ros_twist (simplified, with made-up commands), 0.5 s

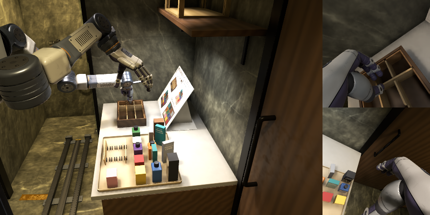R 587 91 446, 0 0 -100, 100 0 0, 96, tips 15 -12 123, 21 106 124, 4 106 125, -13 107 122, -28 104 102. L 445 691 87, 1 4 -100, 24 -97 -3, 13, tips 15 -33 124, 24 -61 126, 6 -61 125, -10 -40 62, -22 -40 56. Base. Camera 743 -685 772, -6 88 -47, 100 8 1

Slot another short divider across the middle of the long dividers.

right_twist: {linear: {x: 0.000, y: 0.000, z: 0.000}, angular: {x: 0.00, y: 0.00, z: 0.00}}
right_gripper: {position: 0.096}
right_thumb: {thumb_x: 0.000, thumb_y: 0.000, thumb_z: 0.000}
right_index: {index_x: 0.000, index_y: 0.000, index_z: 0.000}
right_middle: {middle_x: 0.000, middle_y: 0.000, middle_z: 0.000}
right_ring: {ring_x: 0.000, ring_y: 0.000, ring_z: 0.000}
right_little: {little_x: 0.000, little_y: 0.000, little_z: 0.000}
left_twist: {linear: {x: 0.000, y: -0.001, z: 0.052}, angular: {x: 0.00, y: 0.00, z: 0.00}}
left_gripper: {position: 0.014}
left_thumb: {thumb_x: 0.000, thumb_y: 0.000, thumb_z: 0.000}
left_index: {index_x: 0.000, index_y: 0.000, index_z: 0.000}
left_middle: {middle_x: 0.000, middle_y: 0.000, middle_z: 0.000}
left_ring: {ring_x: 0.000, ring_y: 0.000, ring_z: 0.003}
left_little: {little_x: 0.000, little_y: 0.001, little_z: 0.008}
cmd_vel: {linear: {x: 0.000, y: 0.000}, angular: {z: 0.000}}
